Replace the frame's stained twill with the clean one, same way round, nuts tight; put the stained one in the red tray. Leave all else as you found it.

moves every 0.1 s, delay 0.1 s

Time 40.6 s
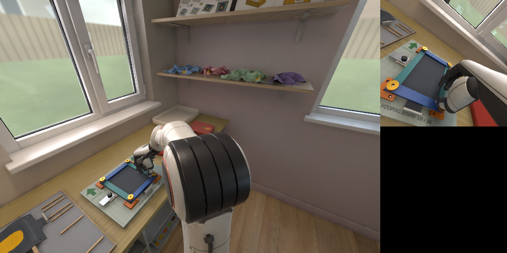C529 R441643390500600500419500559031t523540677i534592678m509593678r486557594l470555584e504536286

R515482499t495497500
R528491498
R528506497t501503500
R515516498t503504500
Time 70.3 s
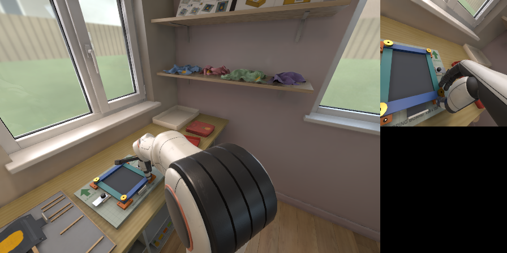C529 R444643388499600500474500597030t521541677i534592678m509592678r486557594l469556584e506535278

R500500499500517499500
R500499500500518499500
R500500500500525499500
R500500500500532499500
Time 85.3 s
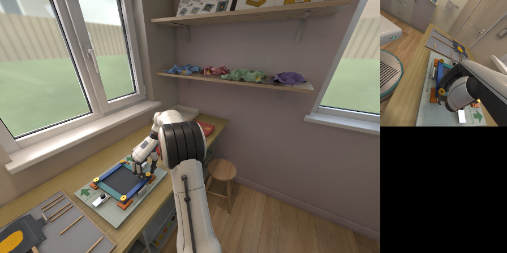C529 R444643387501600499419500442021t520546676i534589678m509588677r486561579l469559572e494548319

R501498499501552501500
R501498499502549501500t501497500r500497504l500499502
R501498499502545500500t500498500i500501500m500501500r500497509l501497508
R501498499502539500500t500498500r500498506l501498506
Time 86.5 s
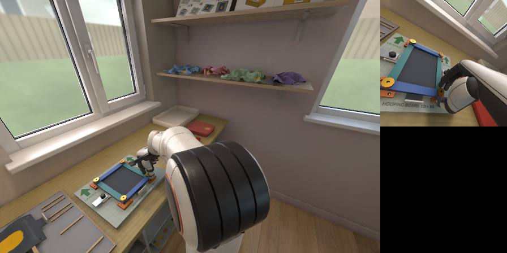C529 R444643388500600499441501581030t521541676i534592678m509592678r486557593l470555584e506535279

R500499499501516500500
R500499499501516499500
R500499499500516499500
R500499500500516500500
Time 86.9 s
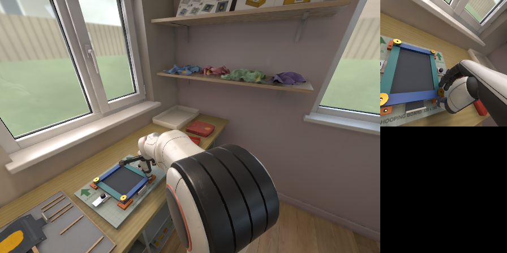C529 R444643387500600500460500592030t521541676i534592678m509592678r486557594l470555584e507535277

R500500500500516500500
R500500499500516499500
R500499500500517499500
R499499500500519499500
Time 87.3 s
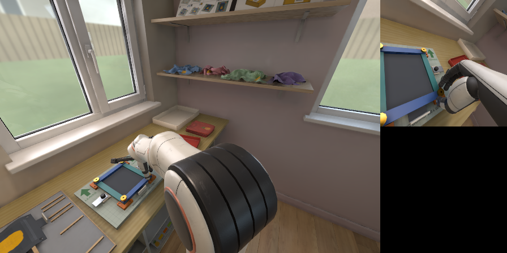C529 R444643387499600500487500599030t521541676i534592678m509592678r486557594l470555584e506535278

R500500500500526499500
R500500500500532499500
R500500500500537499500
R500501500500543499500
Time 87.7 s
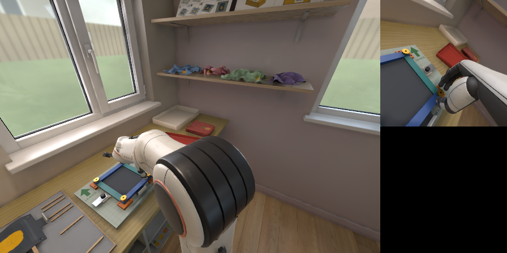C529 R444643388499600500526500597030t521541676i534592678m509592678r486557594l470555584e503536282

R500501499500541499500
R499501499499524499500
R500501499
R501500499499501499500
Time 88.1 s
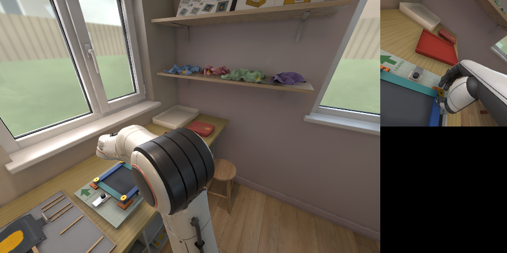C529 R444643388499600501567500575030t521541676i534592678m509592678r486557594l470555584e493538291

R501500499
hold
Rt500503501i500496500m500495500
Rt500509501i500495500m500494500
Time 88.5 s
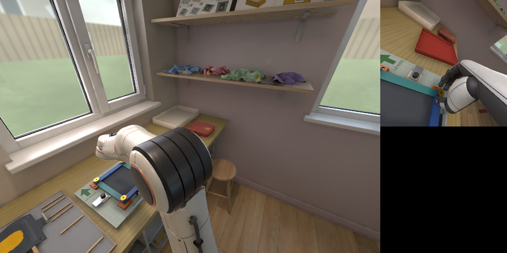C529 R444643388500600500567499574030t521541676i534592678m509592678r486557594l470555584e492538292

Rt500505500i500494500m500494500
Rt500500499i500494500m500494500
Rt500505498i499498499m500498499
Rt501513497i499496498m500496498r500500497l500501497
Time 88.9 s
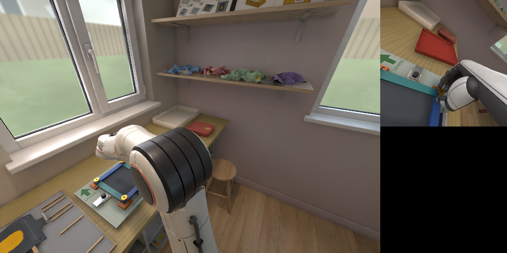C529 R444643388500600500567499575019t521545677i534585678m509584678r486557594l470555584e492538292

Rt502521495i499494498m500495497r500500496l501501496
Ri499492498m500494497r500500496
Rt501515495r500500496l501501496
Rt501517495i498491497m499493497r500500496
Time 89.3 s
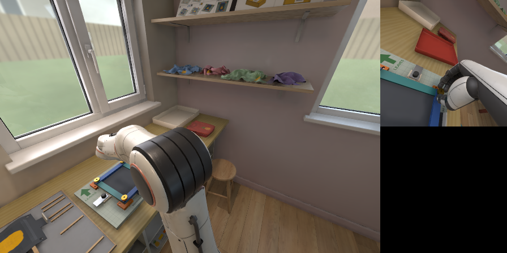C529 R444643387500600500567500575016t521549677i534587678m509585678r486557589l470556580e492538292

Rt501513496i498493498m500495498r500500496l501501497
Rt501512497r500501496l500501497
R501499500500494500500t501513496r500501496l500501497
R501499500500475500500t501512497m500496498r499501496l500501497
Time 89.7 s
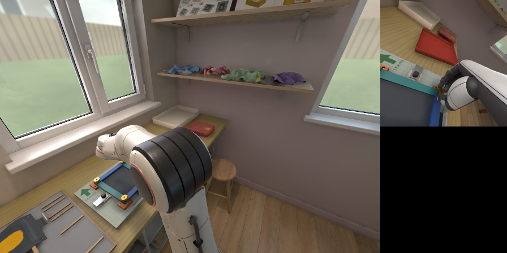C529 R444643388500600500564499577016t521548677i533586678m509585678r486558584l470558576e493538291

R501499499500460501500i499494498r499501496l500501497
R501499499500458501500t502514496i499493498m499495498
R501499499500462501500t502516495i499492497m499494497r500502498
R500499499500466501500t502517495i499491497m500493497
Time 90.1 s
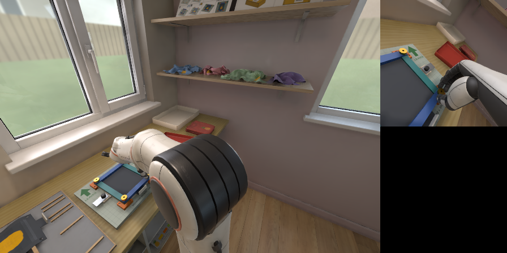C529 R444643388501600499517500599016t522549677i534587678m509585678r486559580l469559573e501536283

R501499499501474501500m500493497r500502499
R501499500501480501500t501516495i498490497
R501499500500483501500
R501499500500484501500
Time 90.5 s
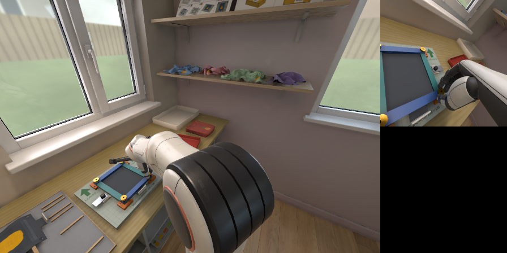C529 R444643387501600500476501597016t522549676i534587678m509585677r486561580l469559573e506535278

R501499500500484501500
R501499500500484501500
R501499500500484501500
R501499500500484501500
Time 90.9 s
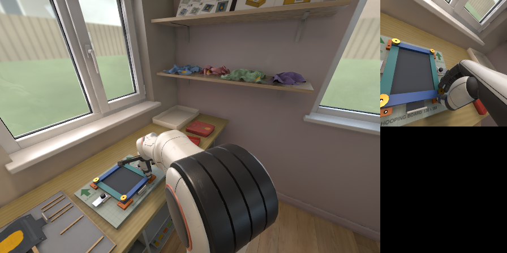C529 R444643387501600500456500590016t522549676i534587678m509585677r486561580l469559573e506535277

R501499500500484501500
R501499500500484501500
R500499500500484500500
R500499500499484500500
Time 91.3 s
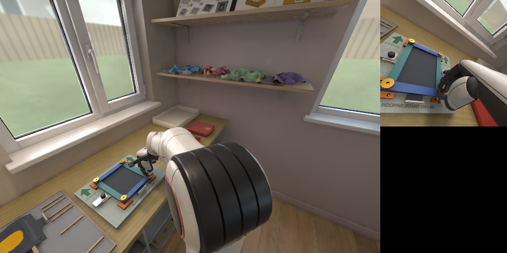C529 R444643388500600500435500576016t522549676i534587678m509585677r486561580l469559573e506535279

R500500499499481501500
R501500500500477501500
R501499500500474501500
R500500500499473500500
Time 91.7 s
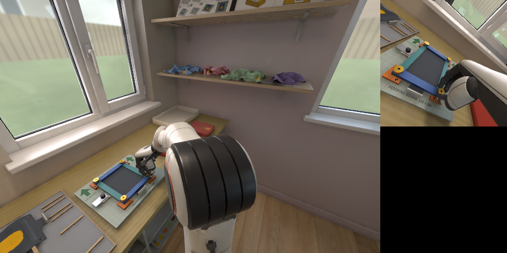C529 R444643388500600501412500547016t522549676i534587678m509585677r486561580l469559573e504536287

R500500500499468500500
R501500499499461500500
R501500499499456500500
R501500499498452500500
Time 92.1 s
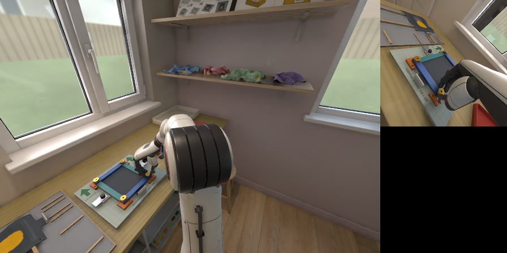C529 R444643388500600502400500493016t521549676i534587678m508585677r486561580l469559573e501540302

R500500499498449500500
R500500499498448499500
R500499499498458499500
R500498499498479499500
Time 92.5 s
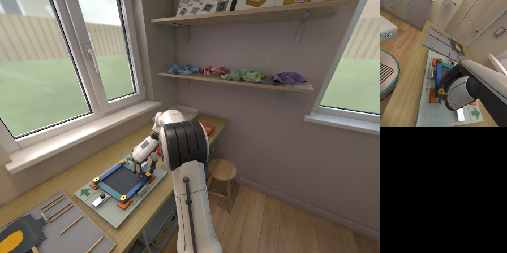C529 R444643388499600501426500433016t521549676i534586678m508585677r486561580l469559573e496547317

R501497498
R501497498
hold
hold
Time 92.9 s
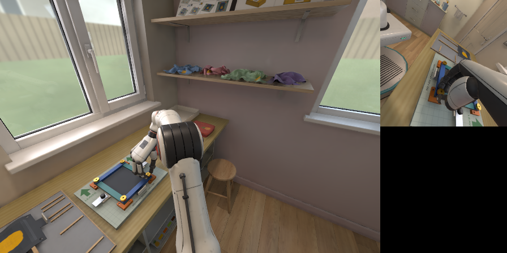C529 R444642388499600500433500426016t521549676i534587678m508585677r486561580l469559573e493550322

R501499498t501509498i499494499m500497499
R501501498t500501500i500499500m500499500
Rt500499500i500501500m500501500
R501500499500503499500t500499500i500502500m500502500
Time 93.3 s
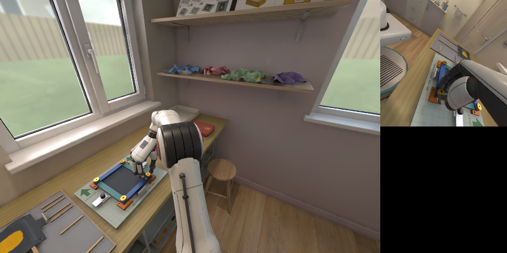C529 R444643387499600500433499426018t521547677i534587678m508585678r486561580l469559573e493550322

R501500499500521499500t500499500i500503500m500503500
R501499499500541500500t500498500i500503500m500503500
R502498499501551501500t501494500i500505500m500505500r500498503l501498503
R501498499501552501500t501494499i500503500r500497509l500499505
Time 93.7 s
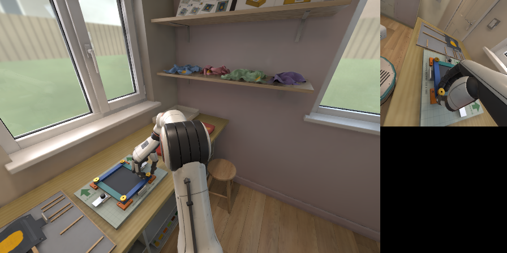C529 R444643387501600499405500468025t521544677i534591678m508589678r486560580l469558573e498543311

R501498499502549501500t501496499r500499507l500498504
R501498499502546500500t500499500i500499500r500499504l501498507
R501498499502539500500r500500503
R501499499502531500500l501499506
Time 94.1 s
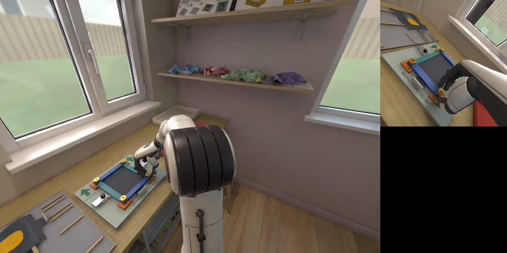C529 R444643388500600498406501534031t521540677i534592678m508592678r486558588l470555581e503537292

R501499499502527500500t500501500r500500503l500500503
R500499499502527500500r500500503l500500502
R500498499502524500500r500500503
R500498499502519500500
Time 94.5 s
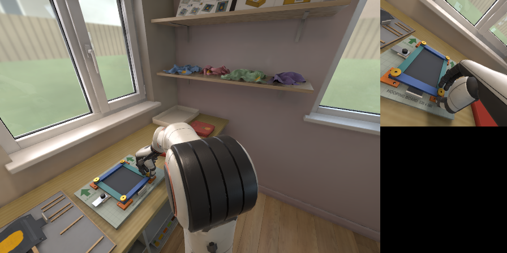C529 R444643387500600498424501565030t521541677i534592678m508592678r486558592l470555584e504536284

R500499500501516499500r500499502
R500500500501516499500
R500499500501516500500
R500499499501516500500
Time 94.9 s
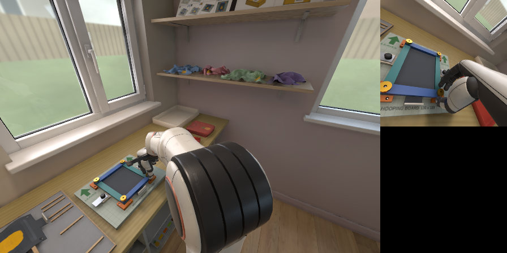C529 R444643387500600499444500583030t521541677i534592678m508592678r486557594l470555584e506535279

R499499499501516499500
R499499499500516499500
R500499499500516500500
R501500500500516500500
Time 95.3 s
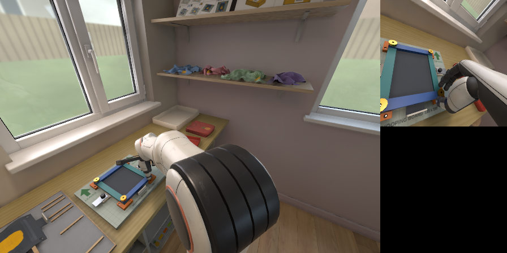C529 R444643387499600499469500595030t521541677i534592678m508592678r486557594l470555584e507535277

R500500500500517499500
R500500500500517499500
R500499500500519499500
R500500500500527499500
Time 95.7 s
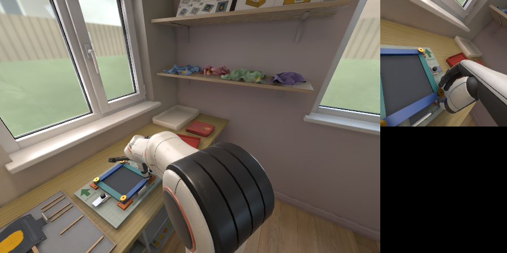C529 R444643387499600500492500600030t521541677i534592678m508592678r486557594l470555584e506535278

R500500500500533499500
R500500500500538499500
R500500500500543499500
R499501499500539499500
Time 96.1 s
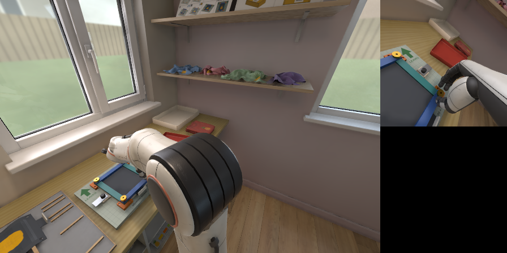C529 R444642388499600501543500590030t521541677i534592678m508592678r486557594l470555584e500536284

R499501498499522499500
hold
hold
hold
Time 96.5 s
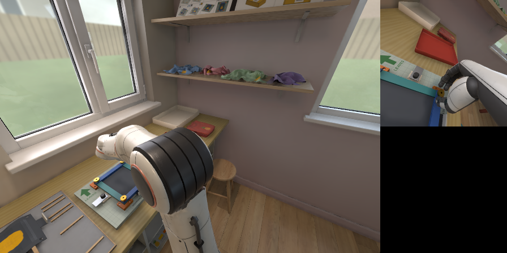C529 R444643387500600501567500575030t521541677i534592678m508592678r486557594l470555584e492538291

R501500500t500505500i500494500m500496500
hold
R501500500t500505500i500493500m500495500
Rt500499500i500495500m501495500
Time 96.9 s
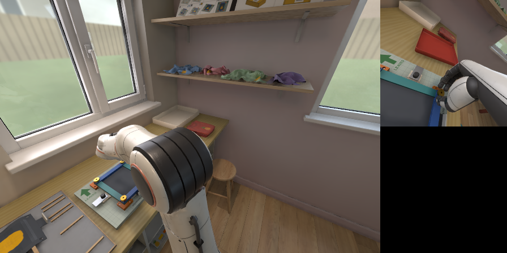C529 R444643388500600500566500575022t522544677i534586678m508589678r486557594l470555584e492538291

Rt500499500
Rt500504499i500498499m500500499
Rt500510498i499495498m499499499r500501497l500501498
Rt501512497i499495498m499498498r500500496l501501496
Ri499494498m500497499r500500496
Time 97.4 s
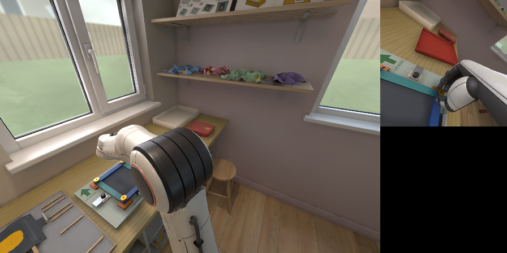C529 R444643388500600500566500575018t521545677i534584678m509585677r486557592l470556583e492538292

Rt501511497i499493498m500497499r500500496l501501496
Rt501512497i498492498m500496499r500500496l501501497
Rr500500496l501501497
R501499499500493500500r500501496l500501497
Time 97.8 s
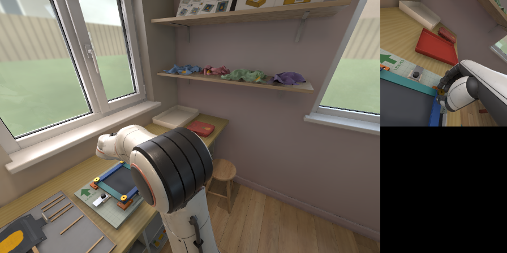C529 R444643388500600500566500575017t521546677i534583678m509584677r486557587l470557578e492538292

R501500499500473500500r499501496l500500497
R501500499500459500500i499492497r499501496l500501497
R502499499500459501500t501514496i499491497m500496498r499501496l500501497
R502499499500462501500t501516496m500495498
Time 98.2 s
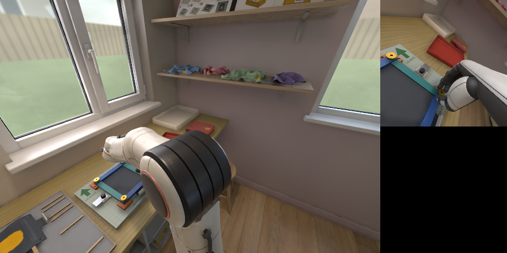C529 R444643388501600500537500593016t521546677i534583679m509584677r486558583l470558575e499536285

R501499499500467501500t502517495i498490497m500494498r500502498l500501498
R501499499501475501500
R501499500501481501500r500502499
R501500500500484501500r499502499
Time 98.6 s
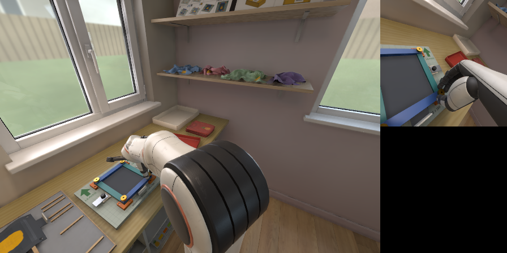C529 R444643387501600500485500599016t522547676i534583679m509584677r486560580l469560572e506535278

R501500500500484501500
R502499500500484501500
R502499500500484501500
R501500500500484501500
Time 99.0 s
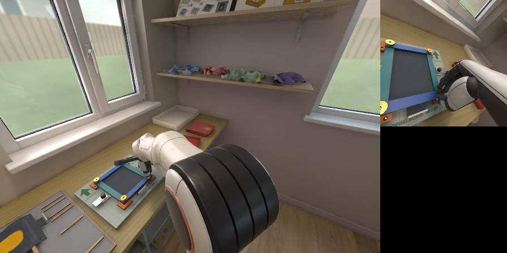C529 R444643387501600500464500593016t522547677i534584679m509584677r485561579l469560572e507535277

R501500500500484501500
R501500500500484500500
R501500500500484500500
R501500500499484501500
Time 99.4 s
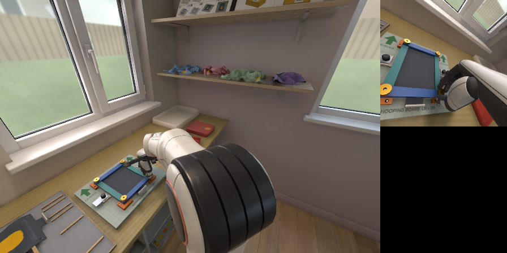C529 R444643387501600501442500581016t522547676i534584679m509584677r485561579l469560572e506535278

R501500500499483501500
R501500500499480500500
R501500500499476500500
R501500500499474501500
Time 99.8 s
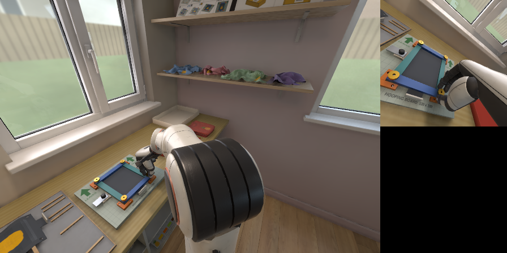C529 R444643388501600500419500559016t522547676i534584679m509584677r485561579l469560572e504536285

R501500500499473501500
R501500499499468500500
R501500499499461500500
R501501499498455500500
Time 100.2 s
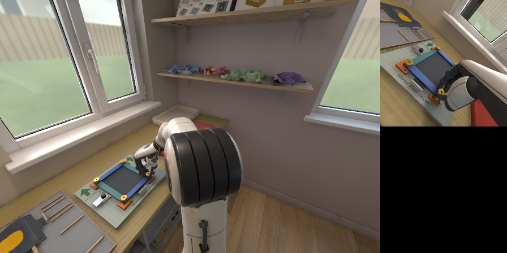C529 R444643388500600501401500517016t522547676i534584679m509584677r485561579l469560572e502538298

R501501499498451500500
R501501499498449500500t500516495m500494497
R501501499498448499500
R500500499498460499500
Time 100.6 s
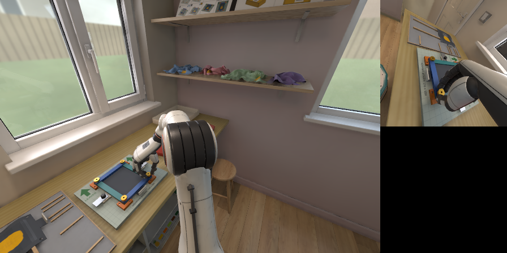C529 R444643387499600502416500445016t521547676i534584679m509584677r485561579l469560572e495547317

R500498499498481498500
R501497499
Rt501513496i498491496m499495497
Rt502515495i498490496m499494497
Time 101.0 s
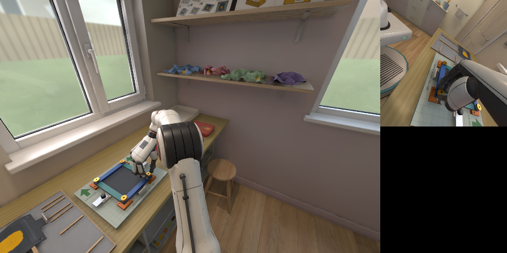C529 R444642387500600501434500425016t521547676i534583679m509585677r485561579l469560572e493549322

R501497499499500500500t502516495m500493497
hold
hold
hold
